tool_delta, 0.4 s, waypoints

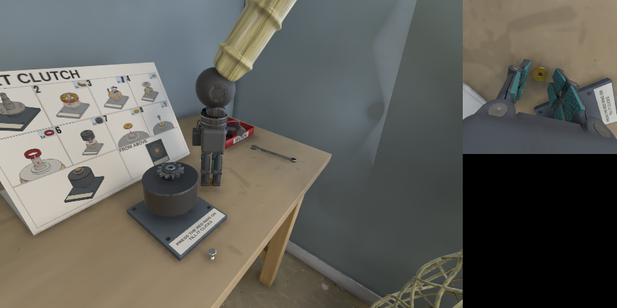R -23 346 480, 0 100 0, 13 0 -99, 44. Camera 375, 5 50 86, 100 -10 0

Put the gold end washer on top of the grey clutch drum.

R500501512500500500480
